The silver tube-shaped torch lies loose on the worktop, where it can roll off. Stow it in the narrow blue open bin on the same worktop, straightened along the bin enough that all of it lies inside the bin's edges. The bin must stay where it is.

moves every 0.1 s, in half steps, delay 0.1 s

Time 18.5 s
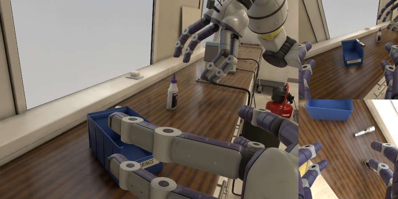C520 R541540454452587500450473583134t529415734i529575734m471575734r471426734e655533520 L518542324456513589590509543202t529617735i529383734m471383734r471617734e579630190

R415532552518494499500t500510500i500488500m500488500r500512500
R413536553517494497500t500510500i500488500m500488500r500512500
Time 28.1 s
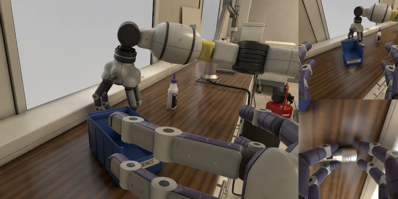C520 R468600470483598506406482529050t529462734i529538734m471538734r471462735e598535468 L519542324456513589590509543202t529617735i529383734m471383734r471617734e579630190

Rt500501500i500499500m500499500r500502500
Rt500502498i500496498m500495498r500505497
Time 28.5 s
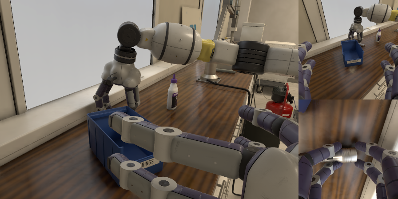C520 R467600470483598506406482529036t530470734i529531734m471531734r471470735e598535468 L519542324456513589590509543202t529617735i529383734m471383734r471617734e579630190

hold
Rm500490497r500511497
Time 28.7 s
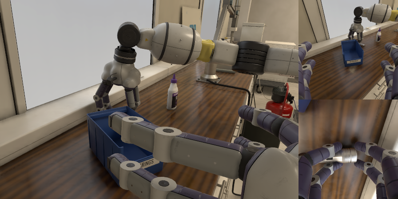C520 R467600470483598506406482529032t530471733i529529733m471530733r471471733e598535468 L519542324456513589590509543202t529617735i529383734m471383734r471617734e579630190

hold
hold
R502488499
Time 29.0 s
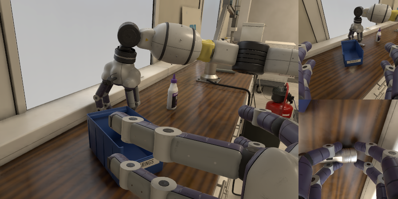C520 R467600470483598506406482529032t530471733i529529733m471530733r471471734e598535468 L519542324456513589590509543202t529617735i529383734m471383734r471617734e579630190

R502474499
R502456499
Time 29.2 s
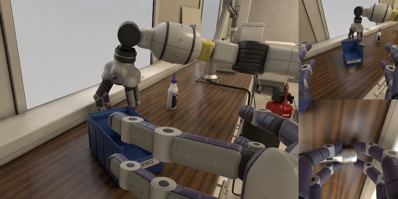C520 R468599470483598506406482529032t530471733i529529733m471530733r471471734e598534468 L519543324456513589590509543202t529617735i529383734m471383734r471617734e579630190

R501440497
R502420492500506504500e505472504
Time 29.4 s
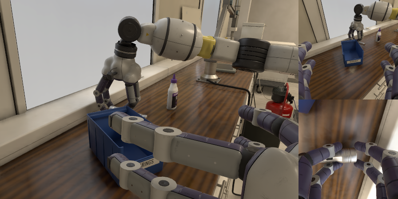C520 R468593470483598506406482529032t530471733i529529733m471530733r471471734e598532468 L519542324456513589590509543202t529617735i529383734m471383734r471617734e579630190

R506406483500512512500
R512402473498516517500
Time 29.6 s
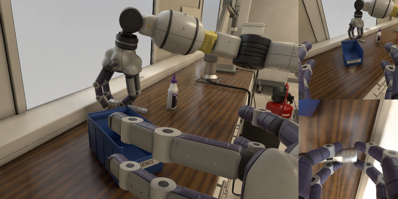C520 R468584469480598507408479532032t530471733i529529733m471530733r471471734e599529469 L518543324456513589590509543202t529617735i529383734m471383734r471617734e579631190

R514410460495520519500
R515422446493522520500
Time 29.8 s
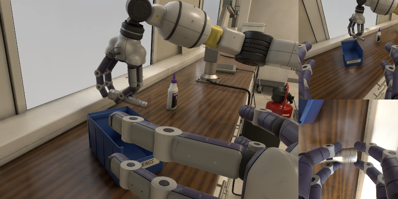C520 R469573465473596508412472539032t530471733i529529733m471530733r471471734e602527474 L519542324457513589590509543202t529617735i529383734m471383734r471617734e579631190

R517432431492524518500
R520446420489524513500
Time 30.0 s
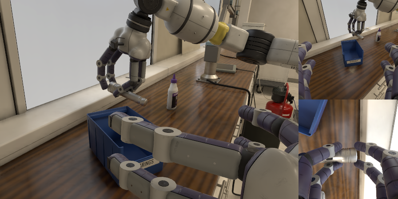C520 R470565459465593510419465547032t530471733i529529733m471529733r471471734e606526480 L519542324457513589590509543202t529617735i529383734m471383734r471617734e579631190

R520456409488522511500
R518470405488522507500e489500485
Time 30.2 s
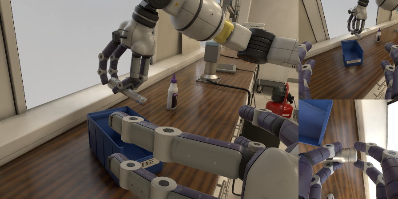C520 R472559450460591510426462556032t530471733i529529733m471529733r471471734e608525482 L519542324457513589590509543202t529617735i529383734m471383734r471617734e579631190

R520480400488522502500e479506471
R520490400490522499500e474500462
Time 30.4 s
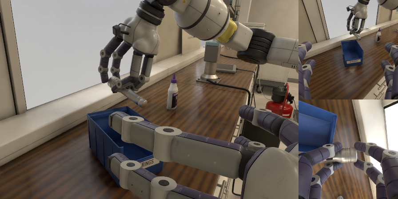C520 R474556439458590510433462564032t530471733i529529733m471529733r471471734e607525481 L519542324457513589590509543202t529617735i529383734m471383734r471617734e579631190

R518498401489522497500e471498457
R516504406490522494500
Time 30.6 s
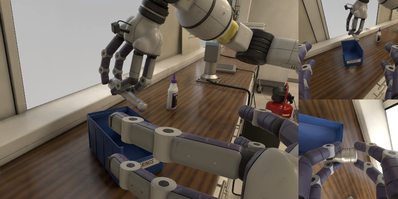C520 R476555428458590511440463571032t530471733i529529733m471529733r471471734e604525477 L519543324456513589590509543202t529617735i529383734m471383734r471617734e579631190

R516508418492520493500
R510512432493514492500
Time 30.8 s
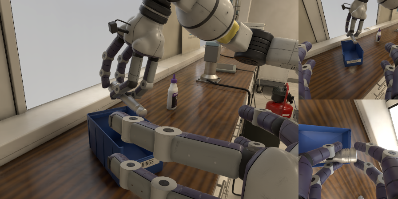C520 R478555419460591511446467577032t530471733i529529733m471529733r471471734e601525472 L519542324456513589590509543202t529617735i529383734m471383734r471617734e579630190

R508510452495510491500
R504506475
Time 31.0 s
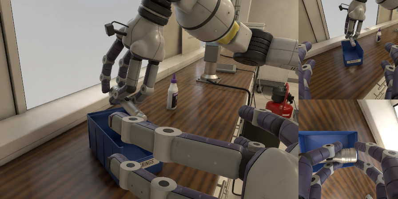C520 R479557412463592512449469580032t530471733i529529733m471529733r471471734e598525468 L519542324456513589590509543202t529617735i529383734m471383734r471617734e579630190

hold
hold
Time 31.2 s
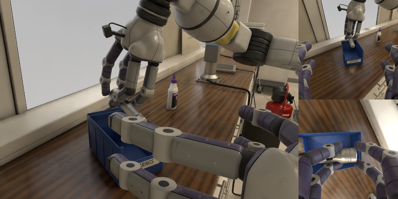C520 R479557410465593512450470582032t530471733i529529733m471529733r471471734e597524465 L519542324456513589590509543202t529617735i529383734m471383734r471617734e579630190

hold
R499526498502500492500
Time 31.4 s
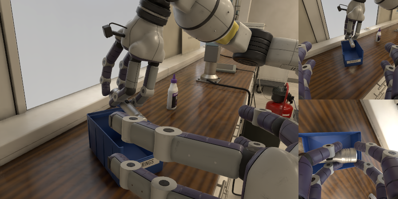C520 R479557410465593512450471581032t530471733i529529733m471529733r471471734e597524465 L519542324456513589590509543202t529617735i529383734m471383734r471617734e579630190

R498554497505502484500
R494576494509502479500
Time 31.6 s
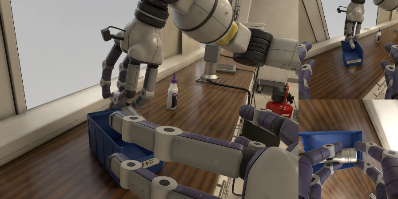C520 R480561410468594513449472581032t530471733i529529733m471529733r471471734e596525464 L519542324456513589590509543202t529617735i529383734m471383734r471617734e579630190

R495584496511502478500
R498586497509502483500e477530455
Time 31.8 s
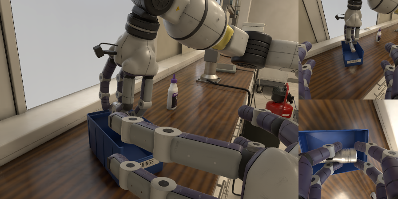C520 R479570409477596516447474581032t530471733i529529733m471529733r471471734e593526459 L518543324456513589590509543202t529617735i529383734m471383734r471617734e579630190

R496588497507502487500
R497578499505502493500
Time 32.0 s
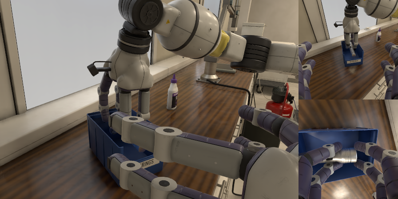C520 R479580409484597519446475580032t530471733i529529733m471529733r471471734e591529453 L519542324456513589590509543202t529617735i529383734m471383734r471617734e579630190

R501564497
R502550499
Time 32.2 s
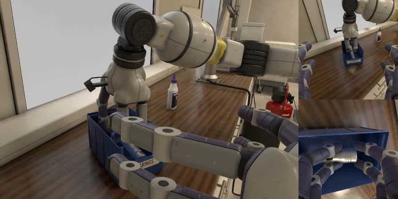C520 R479589409487597521446475580032t530471733i529529733m471529733r471471734e590533451 L518543324456513589590509543202t529617735i529383734m471383734r471617734e579630190

R501540502
R500532500
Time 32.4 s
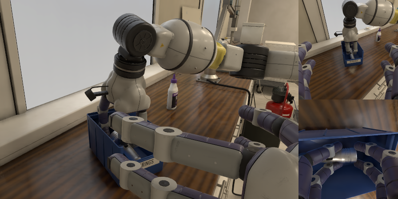C520 R479594409486597521446475580032t530471733i529529733m471529733r471471734e590536451 L519542324456513589590509543202t529617735i529383734m471383734r471617734e579630190

R500520500
R502512499
